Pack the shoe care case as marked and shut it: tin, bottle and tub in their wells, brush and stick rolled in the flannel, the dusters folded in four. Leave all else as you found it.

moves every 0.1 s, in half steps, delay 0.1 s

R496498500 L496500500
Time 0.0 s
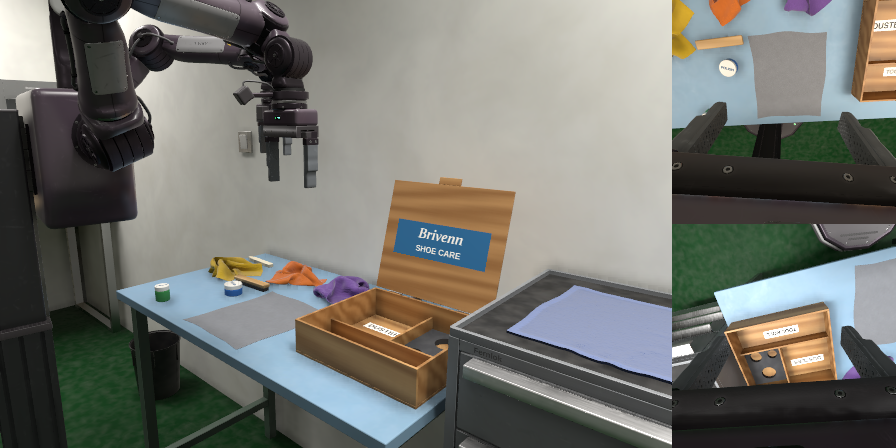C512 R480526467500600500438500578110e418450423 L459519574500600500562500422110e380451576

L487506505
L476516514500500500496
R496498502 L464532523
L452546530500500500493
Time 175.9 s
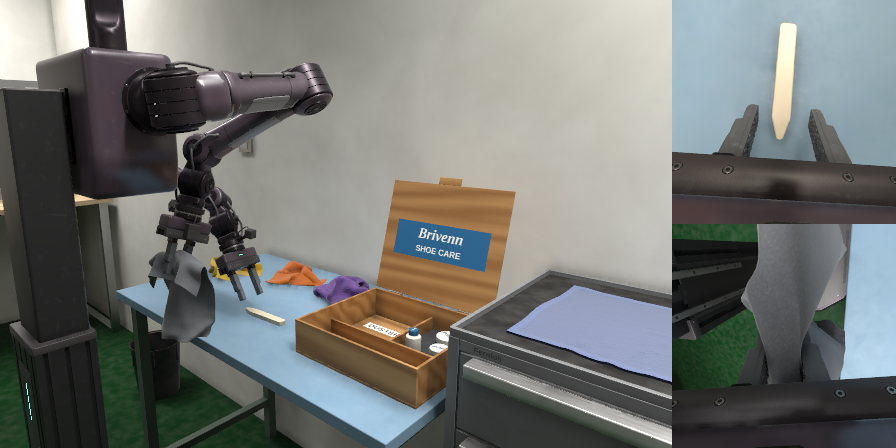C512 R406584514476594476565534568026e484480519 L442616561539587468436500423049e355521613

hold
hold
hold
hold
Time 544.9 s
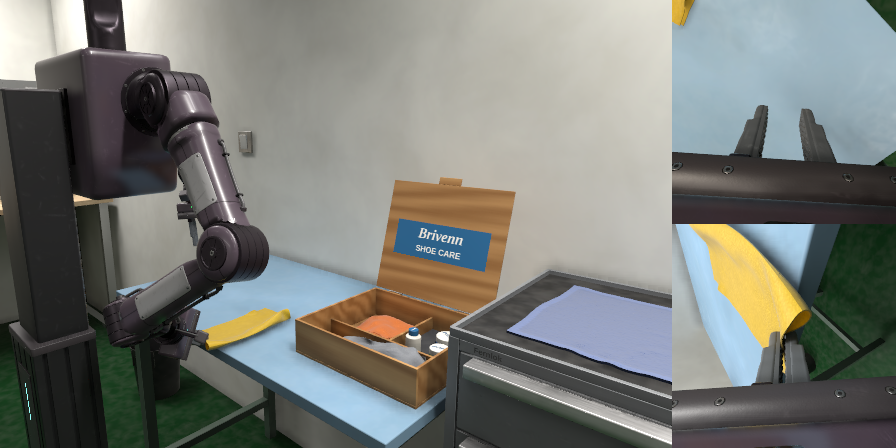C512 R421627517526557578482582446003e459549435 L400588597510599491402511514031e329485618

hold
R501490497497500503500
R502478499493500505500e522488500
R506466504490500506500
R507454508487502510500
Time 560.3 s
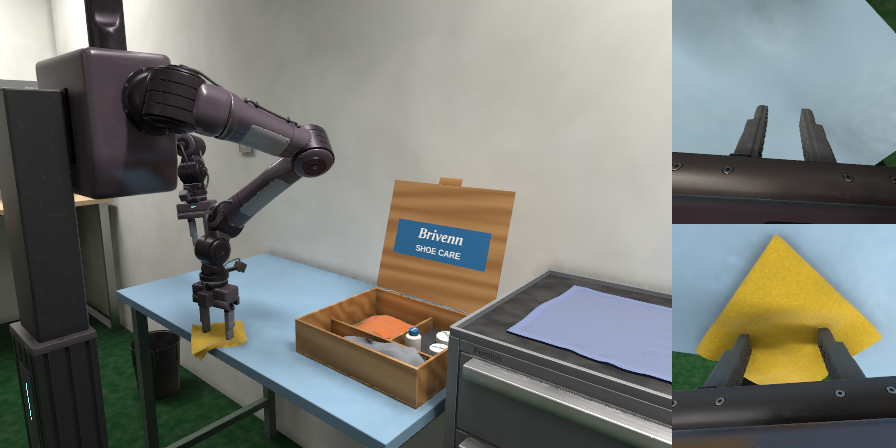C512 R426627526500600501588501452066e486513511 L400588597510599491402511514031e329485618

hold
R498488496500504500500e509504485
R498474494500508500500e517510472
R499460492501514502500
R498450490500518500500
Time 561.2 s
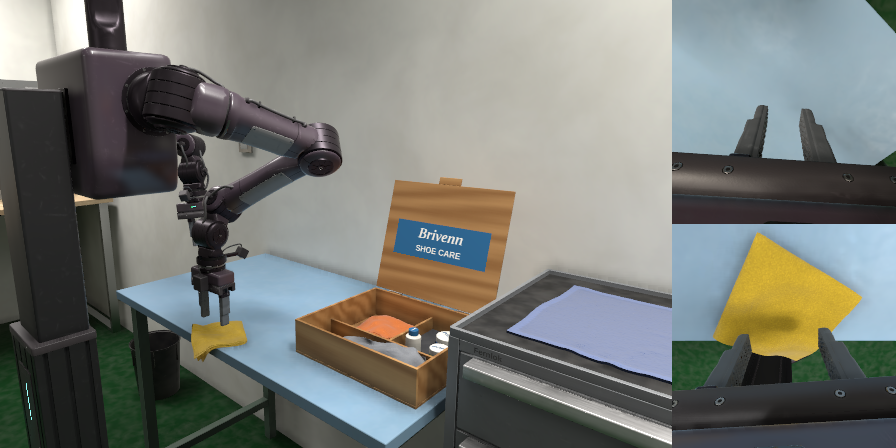C512 R425615523497600504574504433066e493512500 L400588597510599491402511514031e329485618

R500490468512528508500
R499492466512528508500e526506420
R501494465512528508500e524512400
R500494463512528508500e518510389
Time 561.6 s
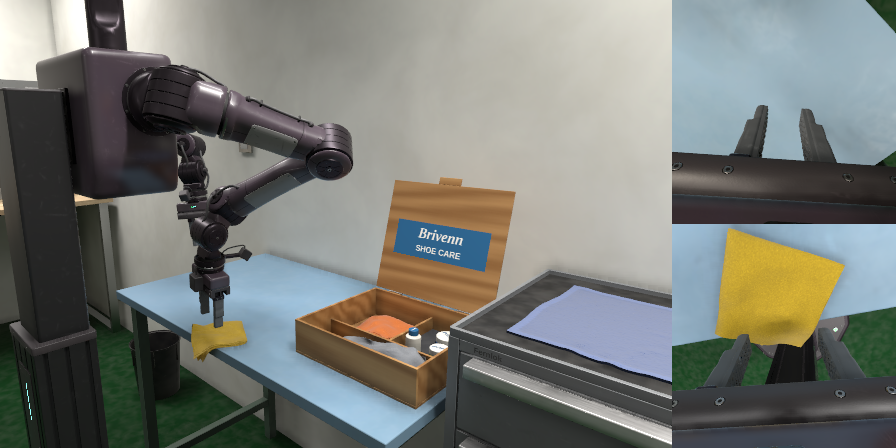C512 R425613517493599512559514420066e497513488 L400588597510599491402511514031e329485618

R500494463512528508500e511506383
R499496466512528508500e503500384
R497498467512528508500e494496390
R496498469513528510500e486494402
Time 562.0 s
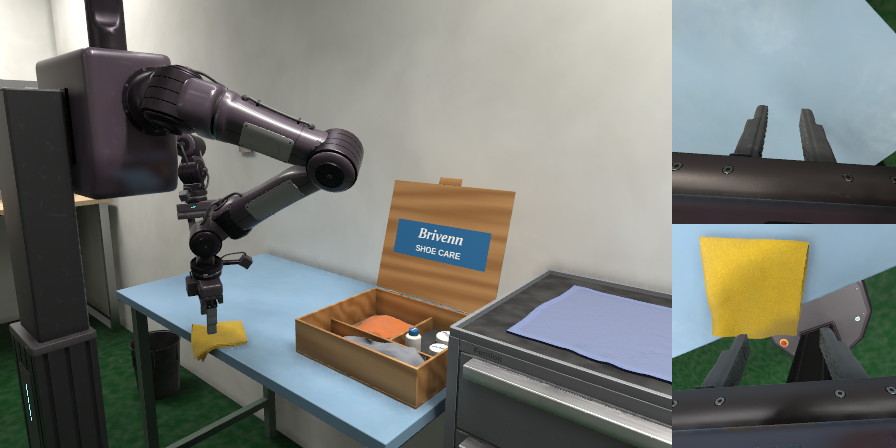C512 R426612509491597522539524411069e500515463 L400588597510599491402511514031e329485618

R493500473513526512503e482494412
R490504476514524514500e477498423
R488510475515524516500e476502434
R487518473518524517505e474506446
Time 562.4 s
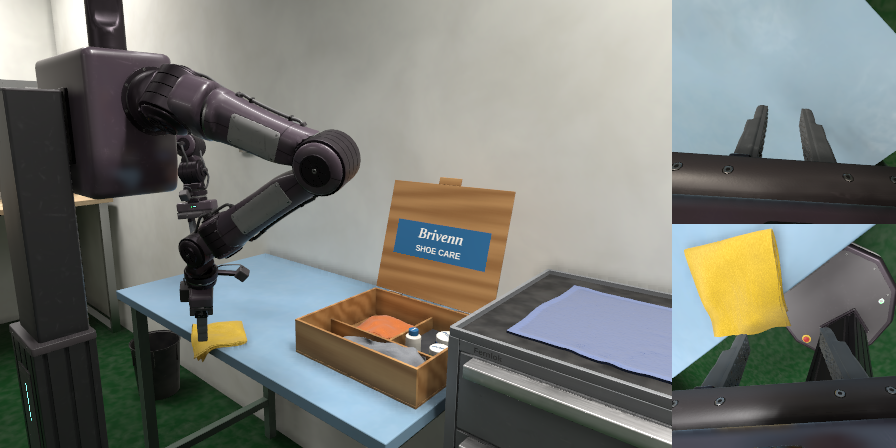C512 R424613502487593534515536408069e494514440 L400588597510599491402511514031e329485618

R486522476518524517500e475510459
R486526476515522516500e476514469
R487528477515522516500e477518475
R489528483516524517500e478520479
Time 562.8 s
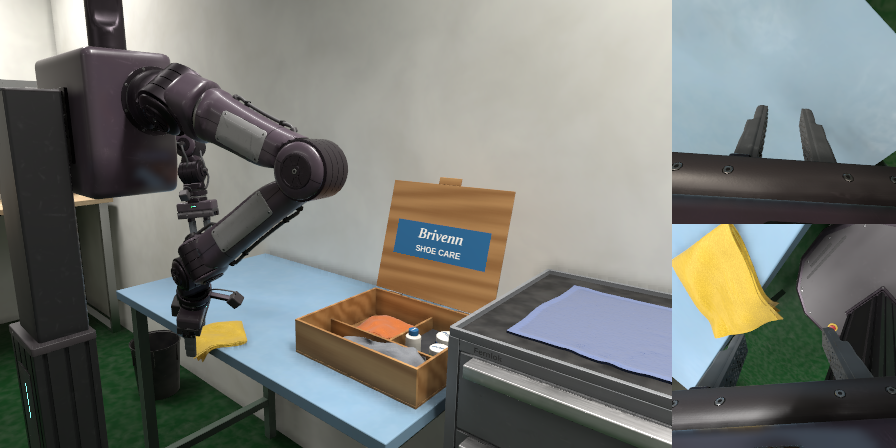C512 R421617497484587546496546411074e490516434 L400588597510599491402511514031e329485618

R491526489517522515500e478524483
R496522495516520508504e476528488
R499520503518518497500e469540493
R499518507517518484505e459554495
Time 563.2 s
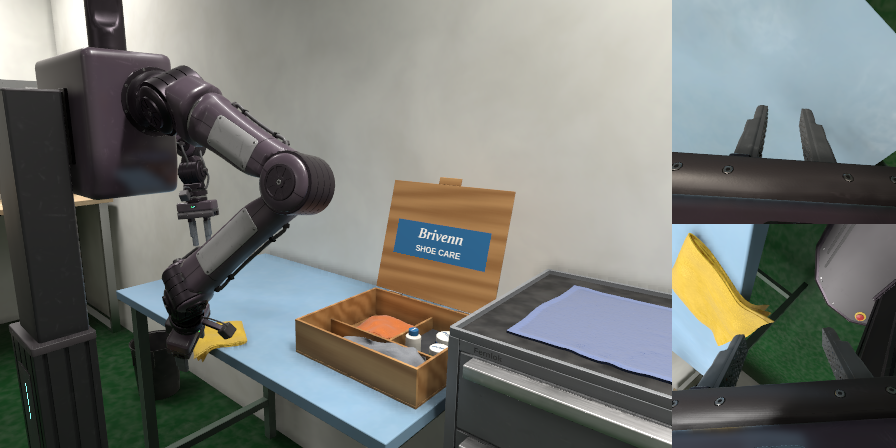C512 R420624495485578561475557421074e483524429 L400588597510599491402511514031e329485618

R496516510517516478500
R494516513517516478500
R492514518517516478500
R490512519517516478503
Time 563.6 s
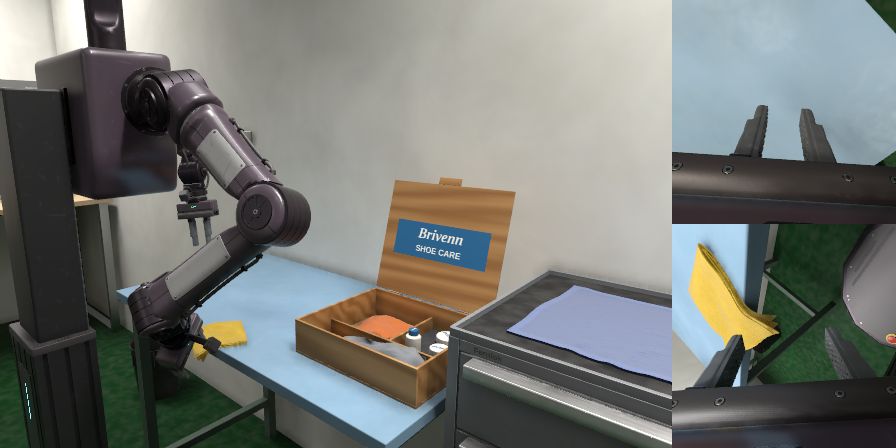C512 R420627497502571570476569432079e475535430 L400588597510599491402511514031e329485618

R489510520515516479500e431552504
R489508515512514482500e434540497
R492506512510510487500e448526495
R495504509507506491500e462516498
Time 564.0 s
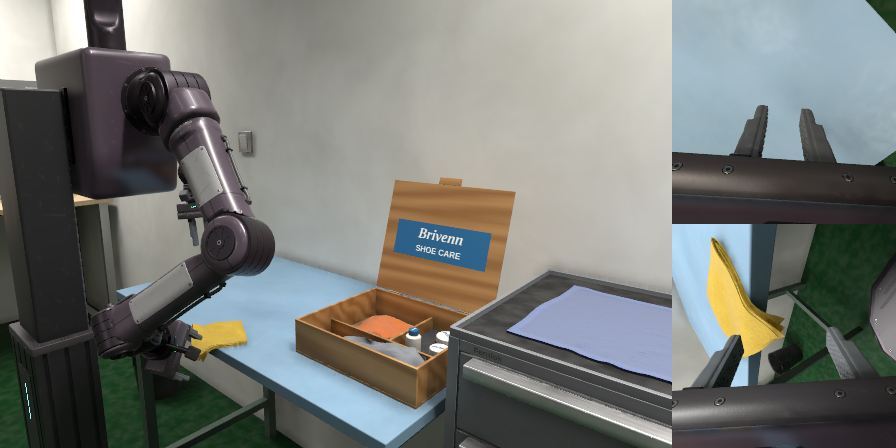C512 R417630502522560577480580444082e458547431 L400588597510599491402511514031e329485618

R497502503e480506499
hold
hold
hold
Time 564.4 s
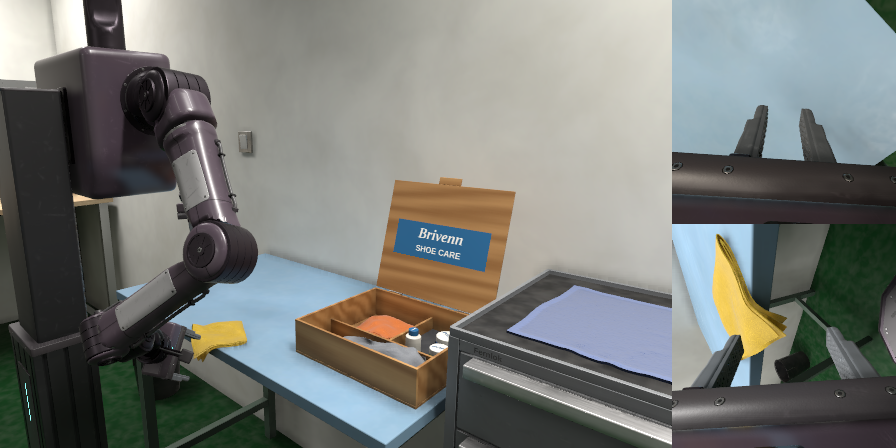C512 R417630503525557578482582446082e455548431 L400588597510599491402511514031e329485618

R500500504500500500503
R503502512500500500507e497500497
R508504520
R510504524500500500512
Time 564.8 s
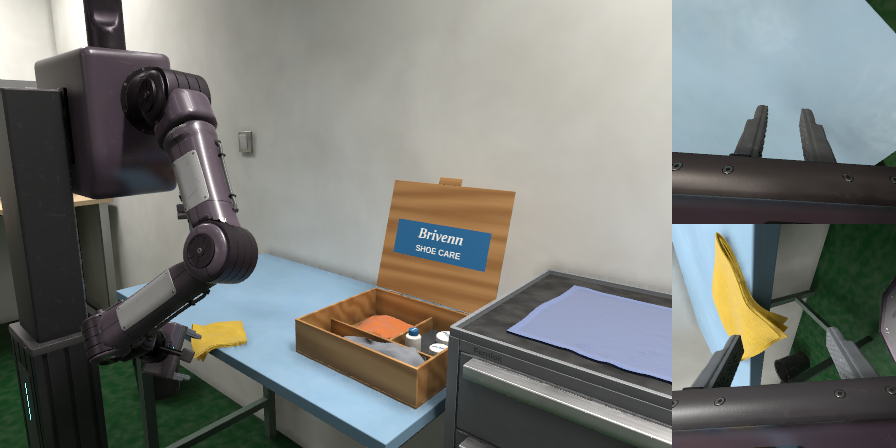C512 R417631505525557578482582446082e455548431 L400588597510599491402511514031e329485618

R512504530
R511504532500500500508
R511502532
R511502532
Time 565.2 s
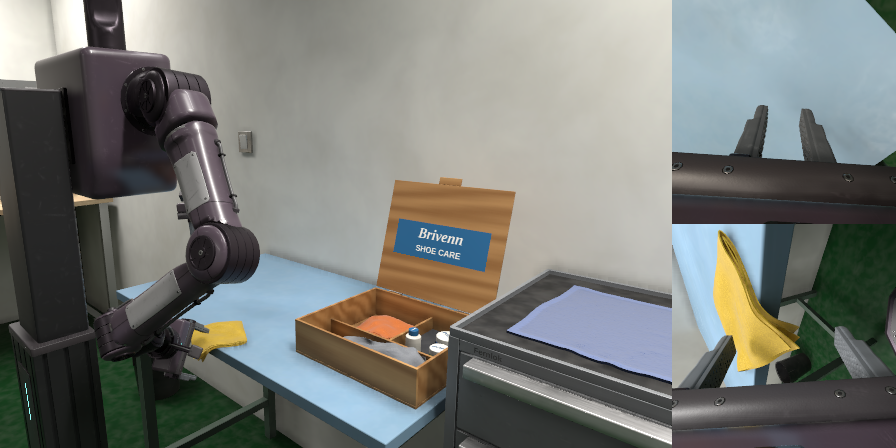C512 R420632511526557578482582446098e456549433 L400588597510599491402511514031e329485618

R511502532
R511500532
R510498530
R507494527500502500469
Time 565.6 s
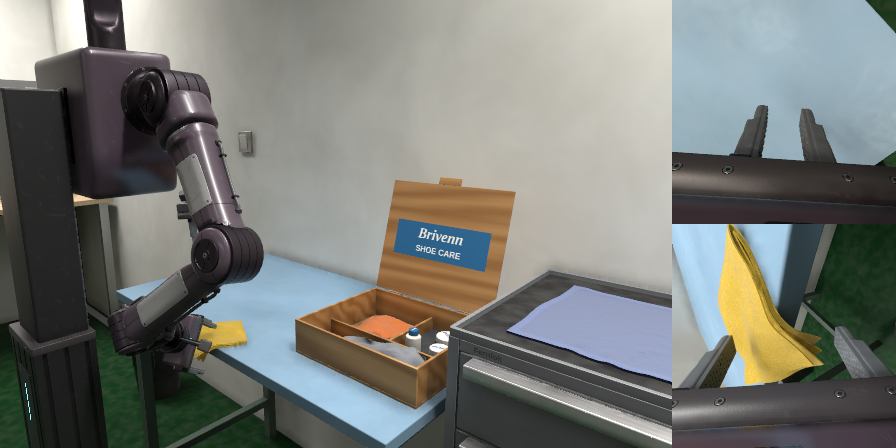C512 R422632519526558578482582446098e457550435 L400588597510599491402511514031e329485618

R500486511
R494476491502500499460
R492474481502500499460
R492478480500500500460
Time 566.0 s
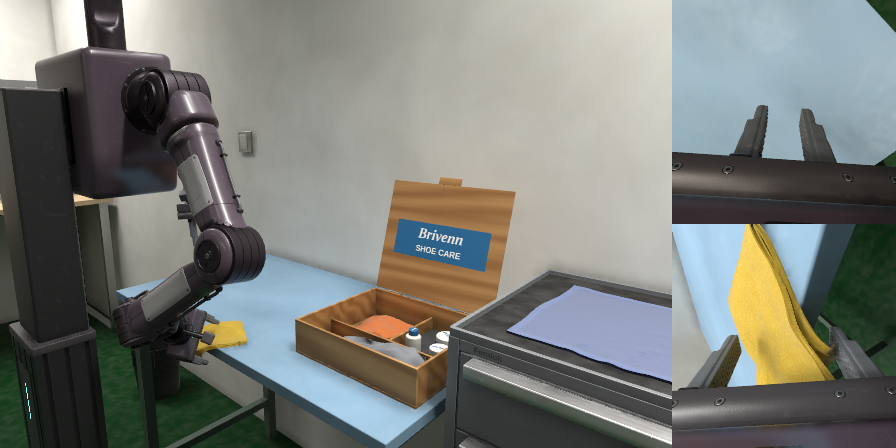C512 R422628521526557578481582446073e458549435 L400588597510599491402511514031e329485618

R493484483500500500468
R495490489
hold
R499498498
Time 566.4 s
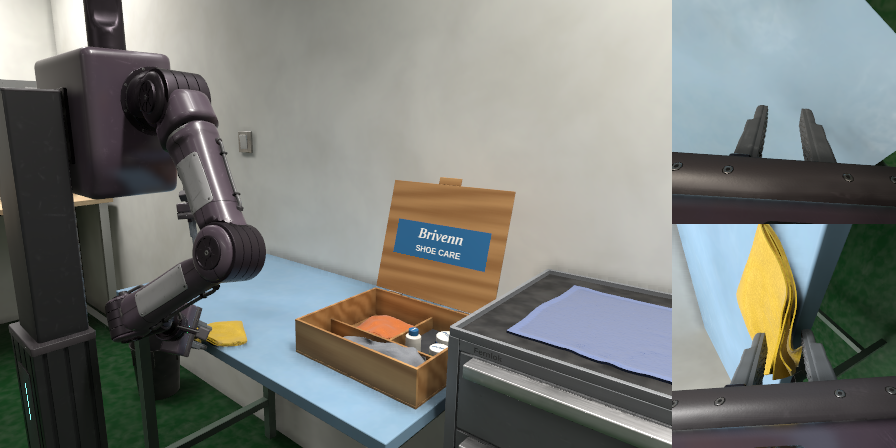C512 R421625518526557578481582446034e458548433 L400588597510599491402511514031e329485618

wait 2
R498498496
R498496494500500500496e506500504
R496494491
R496494491500498500491
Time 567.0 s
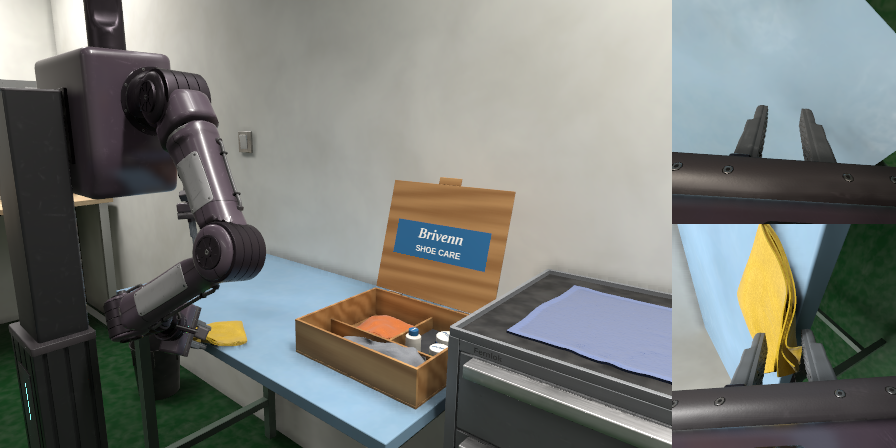C512 R421625518526557578481582446033e458548434 L400588597510599491402511514031e329485618

R495494489
R497496488
R497496488500500500497
hold
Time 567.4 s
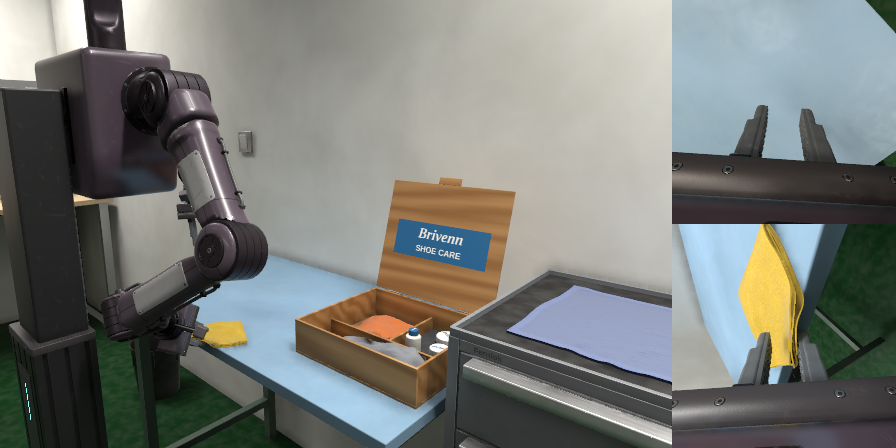C512 R420624515526557578482582446021e459547432 L400588597510599491402511514031e329485618

hold
hold
hold
R499500498500502500479
R498500496
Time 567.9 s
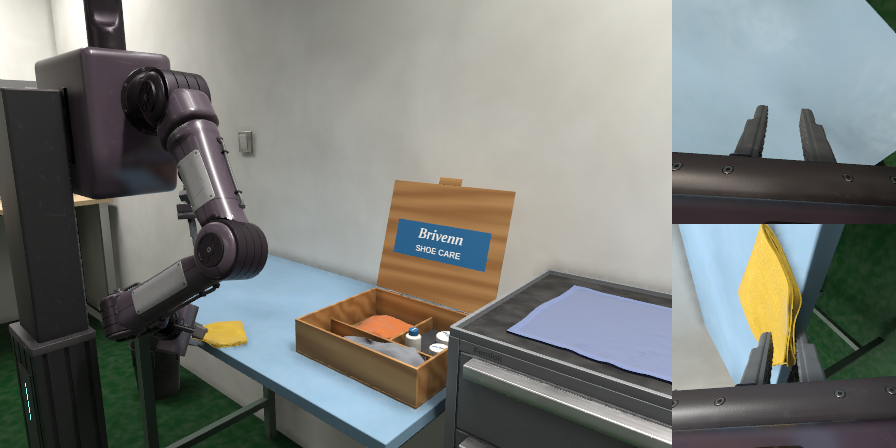C512 R420624515526558578481582446008e459548432 L400588597510599491402511514031e329485618

R498504494
R498506494
R498506494
hold
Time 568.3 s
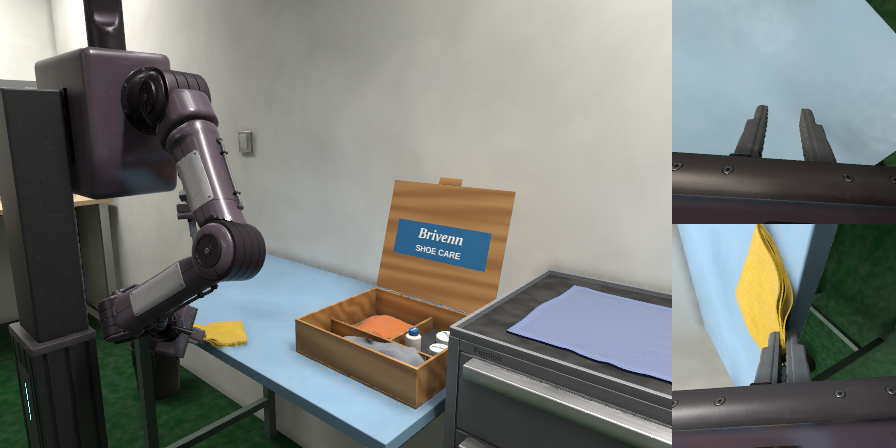C512 R420624514526557578481582446005e458548432 L400588597510599491402511514031e329485618

R498502496
hold
hold
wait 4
R501488502498500501500
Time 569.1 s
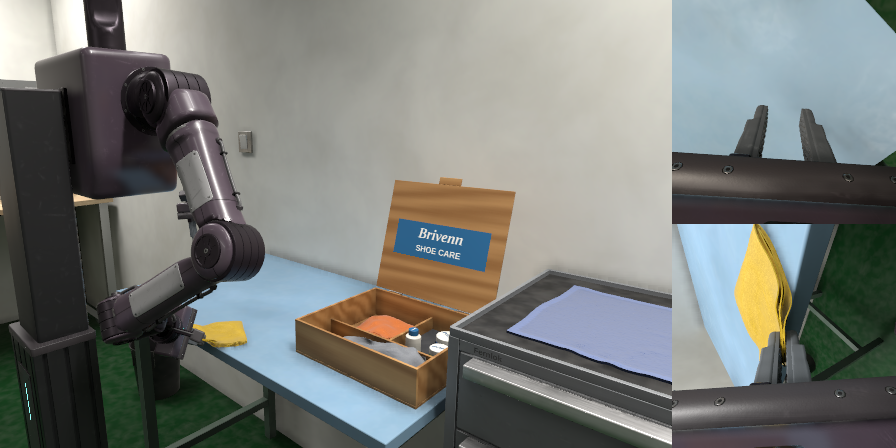C512 R420625514526557578481582446005e458548432 L400588597510599491402511514031e329485618

R502474506494500500500
R505460513490498502500
R508450520489498505500
R513446523486498503500
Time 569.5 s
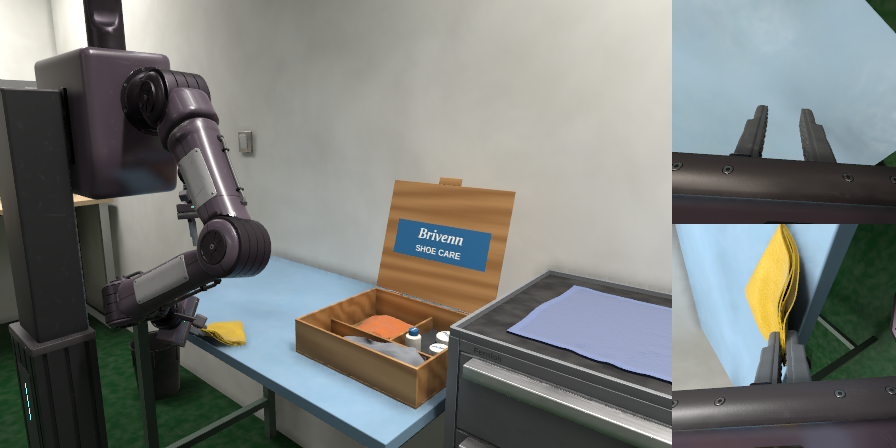C512 R421617517524563574480578440005e462545431 L400588597510599491402511514031e329485618

R517444526484496504500
R519446531484496504500
R522448532484496504500e531488513
R526450533485496506500
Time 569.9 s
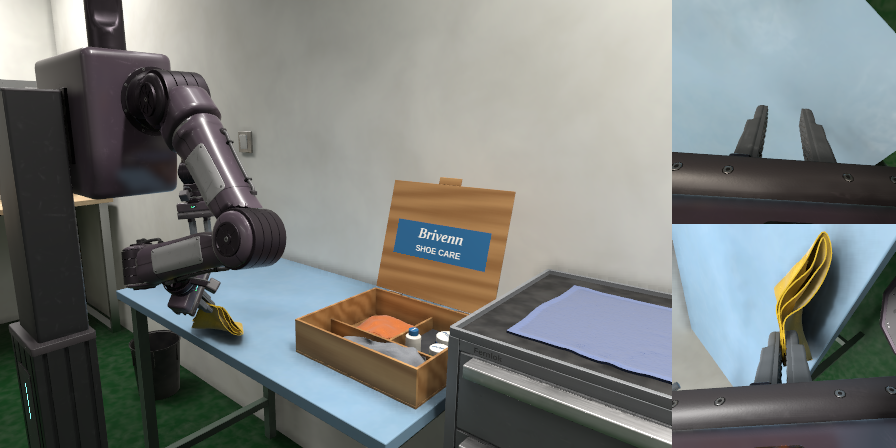C512 R425606523521571567480570432005e466542431 L400588597510599491402511514031e329485618

R529452534485496506500
R532454532486494503500
R534456530488492503500
R531464522490492502500
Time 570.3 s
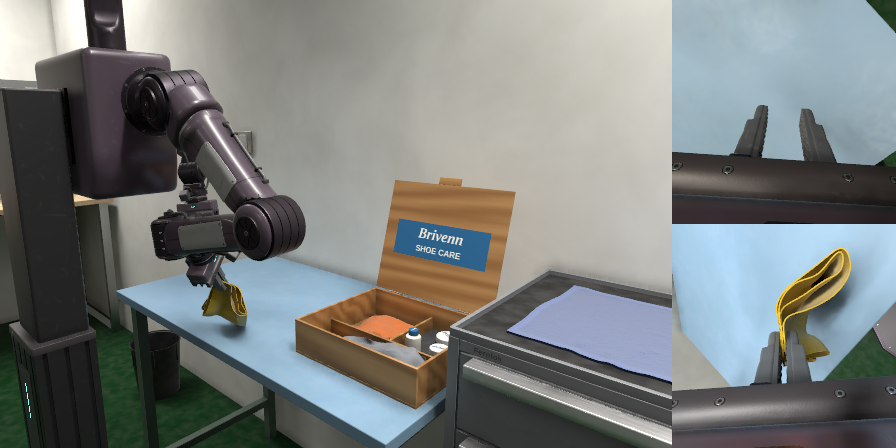C512 R433595532515580558481560422005e476536434 L400588597510599491402511514031e329485618

R526470517493494503500
R526472515494494502500
R522476513494494502500
R518480508494494502500
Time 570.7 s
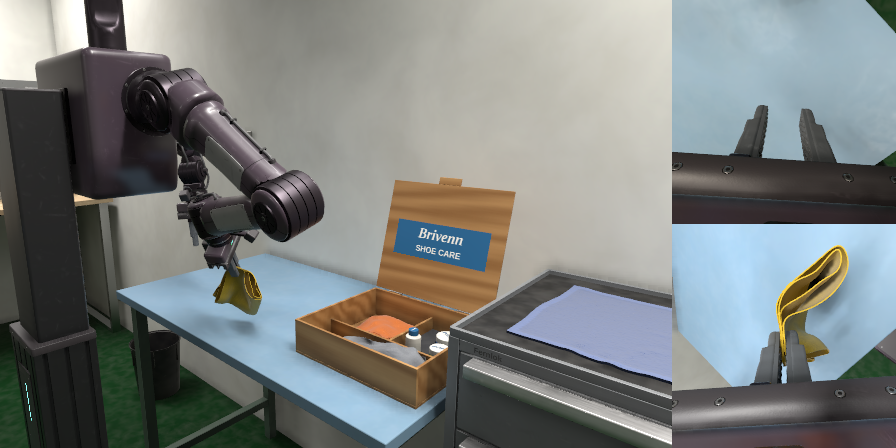C512 R439589536512582555484557419005e481530433 L400588597510599491402511514031e329485618

R517484504494494500500e490506491
R517486504494494500500
R519486505494496502500
R528484506494496500500e501530539
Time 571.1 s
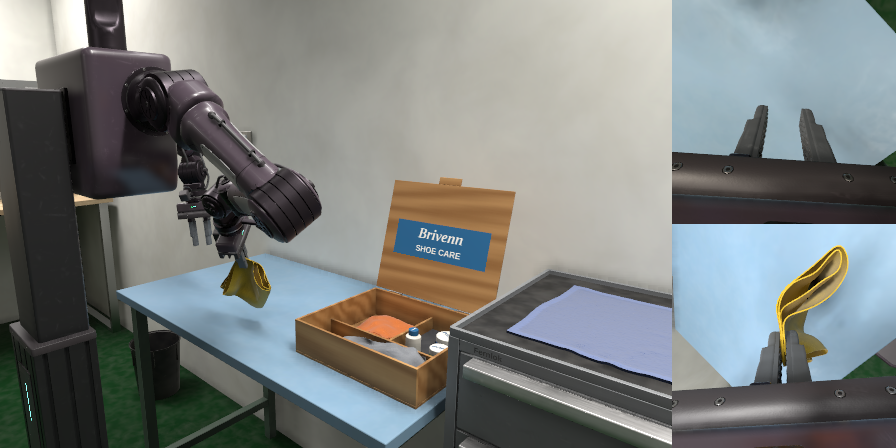C512 R444584538509585553486553417005e480531432 L400588597510599491402511514031e329485618

R533482506492494501500e515522554
R538478508490494502500e525510561
R546474512490492502500e534490564
R553470513489490500500e548468554
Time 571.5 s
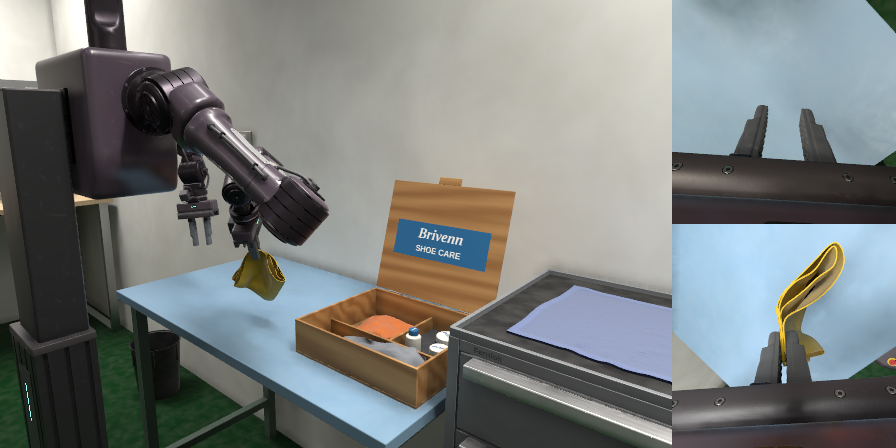C512 R453579541506588548490548413005e485532443 L400588597510599491402511514031e329485618

R556468510491490499500e549448530
R559468506496488500500e541436505
R559468502498488501500e530438488
R560468499498488501500e522444485
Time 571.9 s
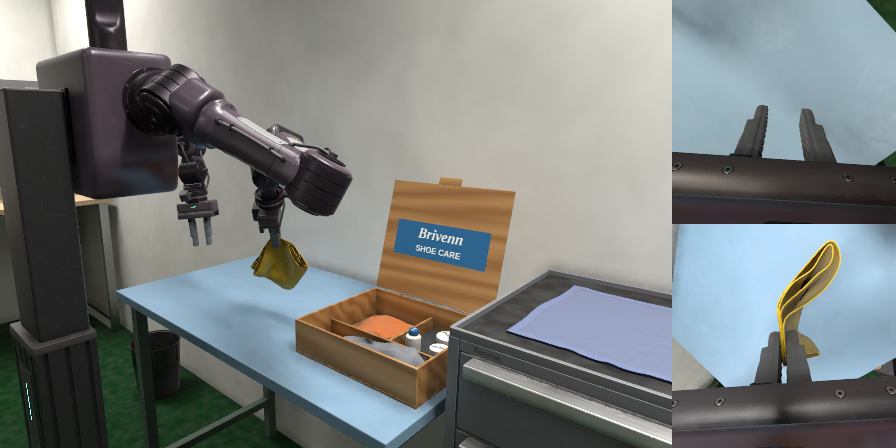C512 R466572543502590544497544410005e494519445 L400588597510599491402511514031e329485618

R561470497498490501500e515452483
R562472494498490501500e508464482
R564476493497490499500e505472485
R563482492497490499500e503478486
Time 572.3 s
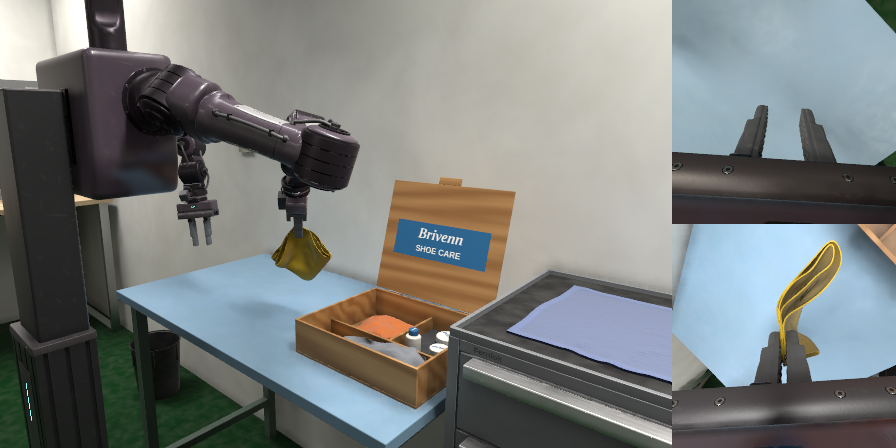C512 R480566543498590543504543410005e496510441 L400588597510599491402511514031e329485618

R565486489499488498500e499484487
R566490486500488500500
R566496482500492500500
R565498480500492500500
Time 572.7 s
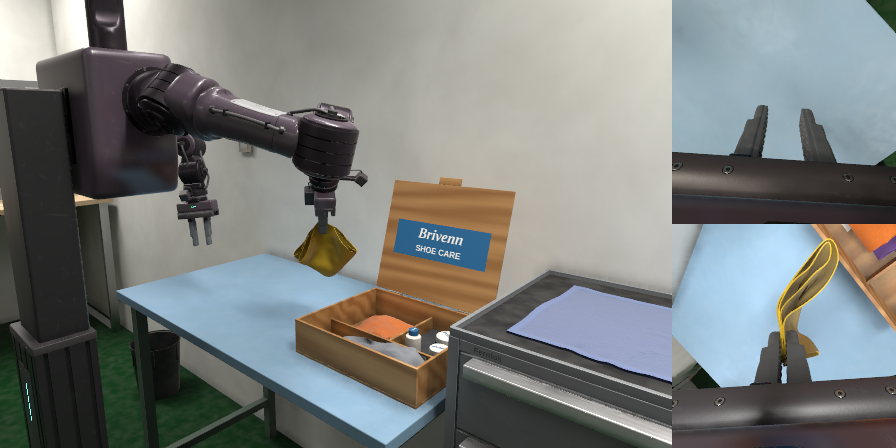C512 R494564541495591542511543410005e496507438 L400588597510599491402511514031e329485618

R565500478500492500500
R562500477502494499500
R562500477501494497500
R562502477501492497500
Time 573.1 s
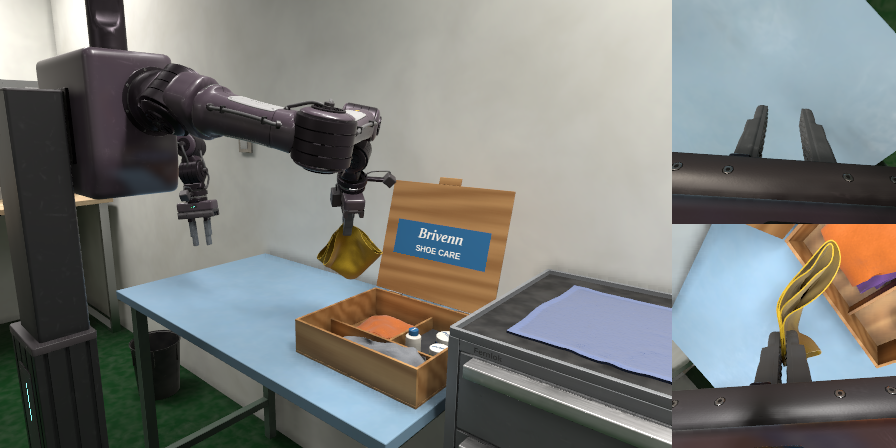C512 R508565536492590542516543411005e495504435 L400588597510599491402511514031e329485618

R564504476500492500500
R560510478500492500500
R549526489502490499500
R537540496502490499500
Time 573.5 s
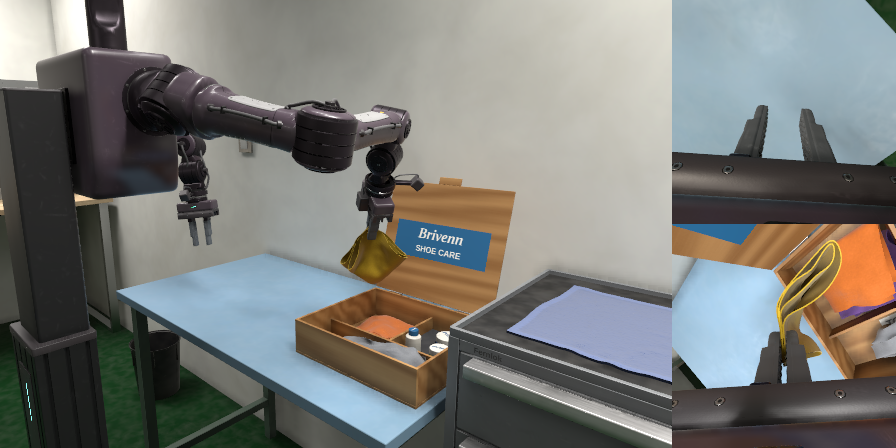C512 R524568531489590542523544413005e496505437 L400588597510599491402511514031e329485618

R522546500502492499500
R509546501502494499500
R502536499
R499522498
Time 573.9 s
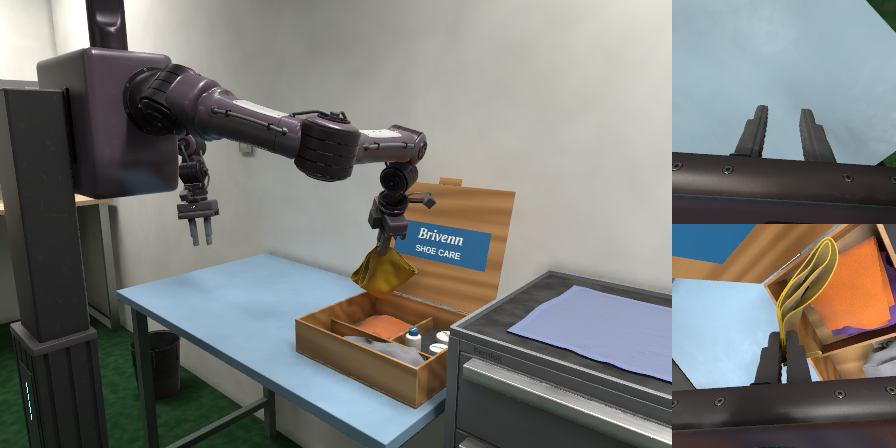C512 R527577532487589543527545415005e496507440 L400588597510599491402511514031e329485618

R499508498
R498500501
R498498501500498500500
hold
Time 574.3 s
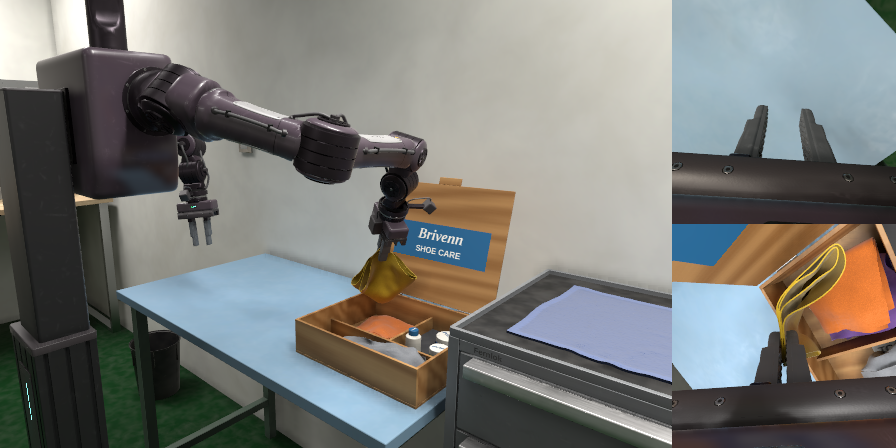C512 R528579532487589543527545415005e496509440 L400588597510599491402511514031e329485618

hold
hold
hold
R496496500
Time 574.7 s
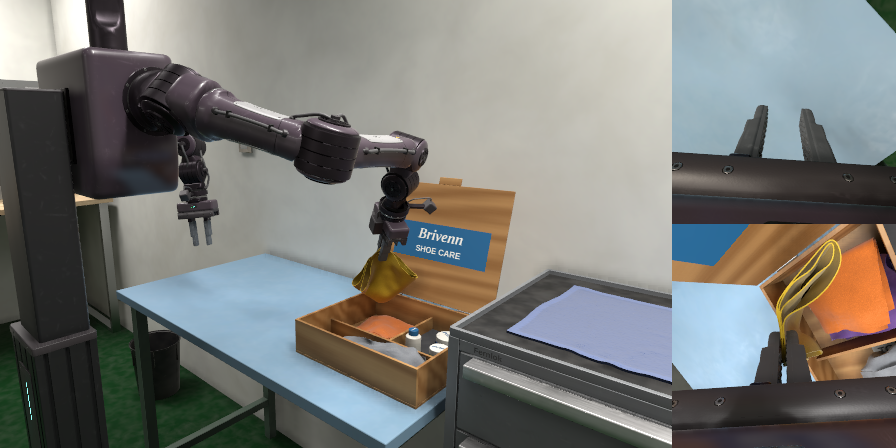C512 R528579532487589543527545415005e496509440 L400588597510599491402511514031e329485618

hold
R496498500
hold
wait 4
R498504501502500499500
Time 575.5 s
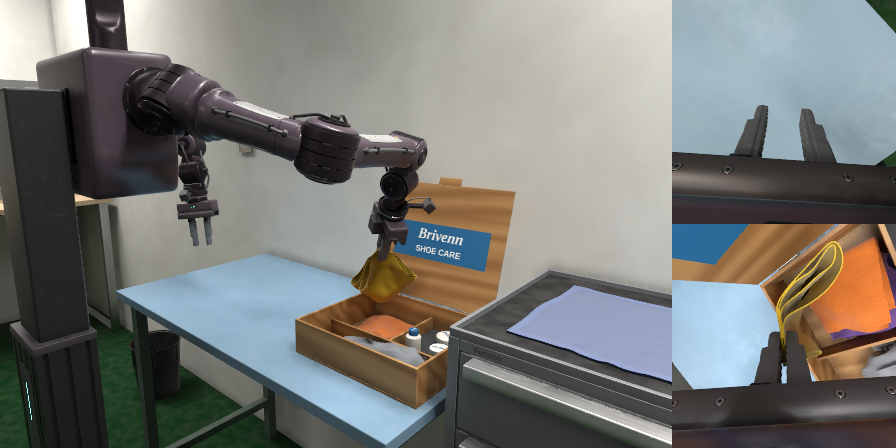C512 R527579532487589543527545415005e496509440 L400588597510599491402511514031e329485618

R502512504503500501500
R503522503
R505528502503500501500
R504532500
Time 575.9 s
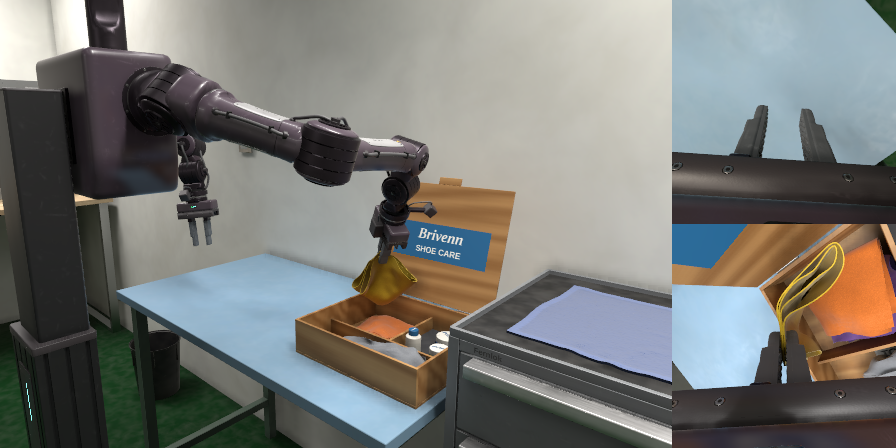C512 R528583533486589544527546415005e496511442 L400588597510599491402511514031e329485618

R504534498502500499500
R504534494502500499500
R504532490503498501500
R506530483503498501500
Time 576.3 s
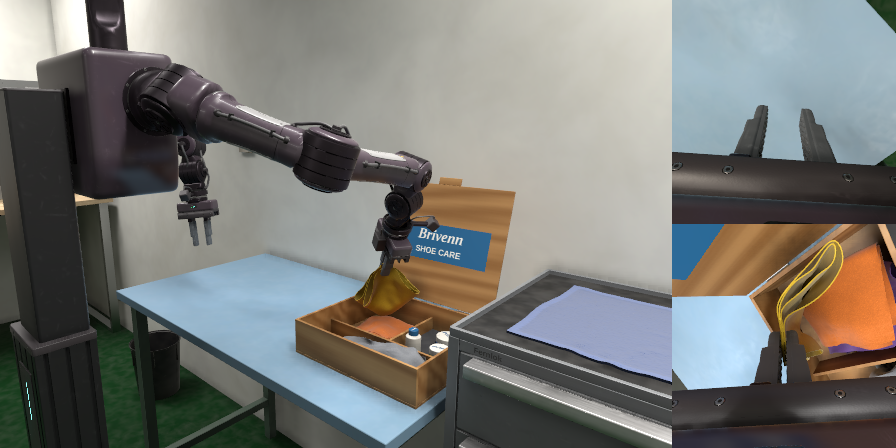C512 R530590532486588545527547416005e496513443 L400588597510599491402511514031e329485618

R508530482502498499500
R505530481504498498500
R503530480504500500500
R500528478504500500500
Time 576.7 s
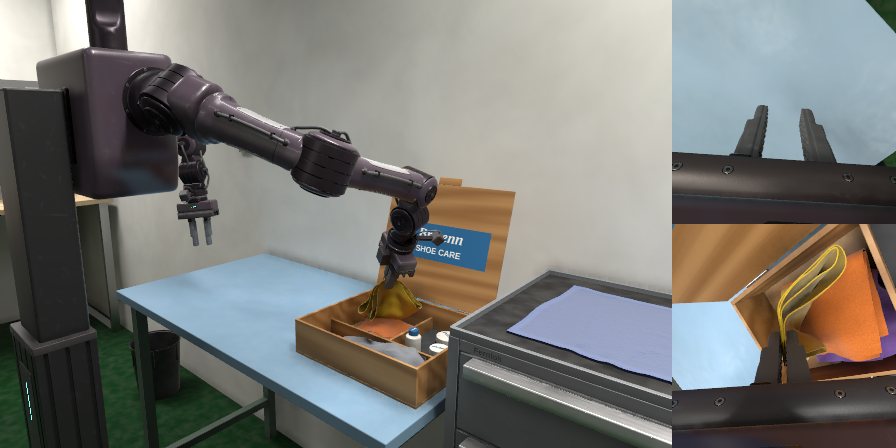C512 R532597529485587547528549418005e495514443 L400588597510599491402511514031e329485618

R497526477504500500500
R497526476504500500500
R496526474504500500500
R494524474505500502500
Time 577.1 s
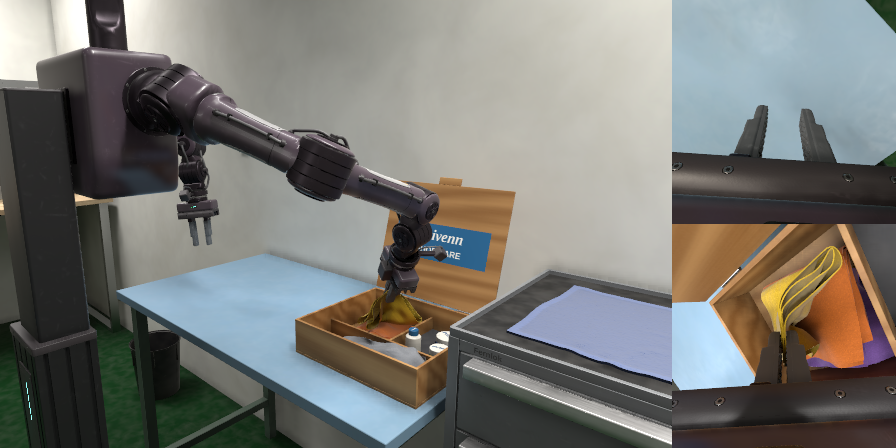C512 R532604524484585550527552419005e494516440 L400588597510599491402511514031e329485618

R492524475507500501500
R490524476508500503500
R488522477508500503500
R487520479507500501500
